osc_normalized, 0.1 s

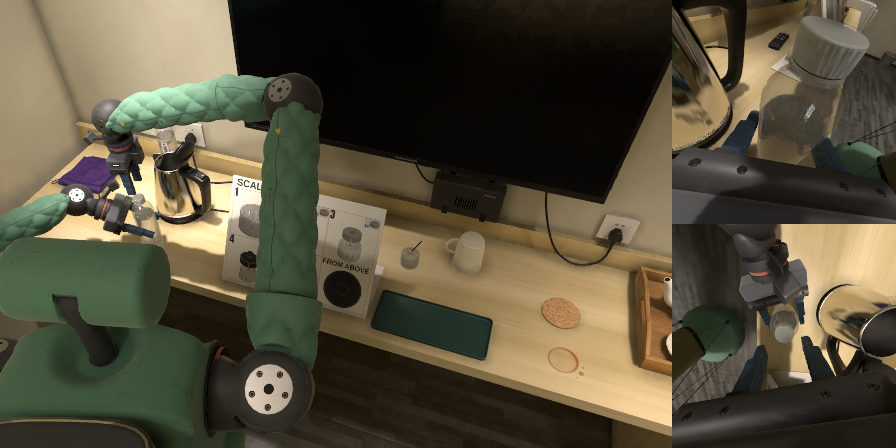R 719 204 251, 0 -1 -100, 100 0 0, 46. L 721 191 95, 3 -88 -47, -100 -4 0, 64. Base. Camera -382 -350 1205, 71 1 -70, 2 -100 0

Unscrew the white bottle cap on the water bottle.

[-0.001, 0.000, -0.050, 0.000, 0.000, 0.000, 0.17, 0.000, 0.000, 0.000, 0.000, 0.000, 0.000, -0.09, 0.000, 0.000, 0.000]
